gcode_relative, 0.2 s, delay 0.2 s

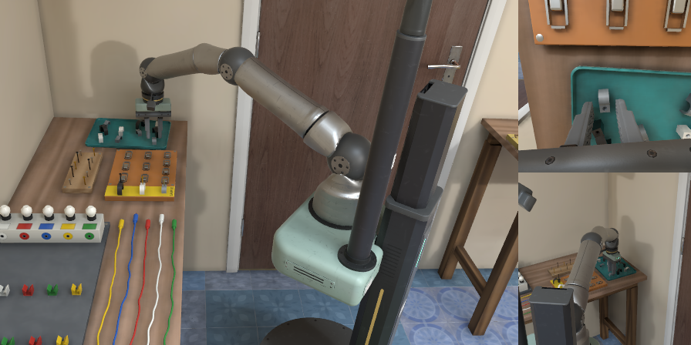R 737 -82 35, 0 0 -100, 73 68 0, 27. Base. Camera -283 1067 866, 40 -75 -53, -85 -52 8

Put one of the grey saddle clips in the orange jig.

G91 G1 X0.0 Y-0.2 Z-0.9
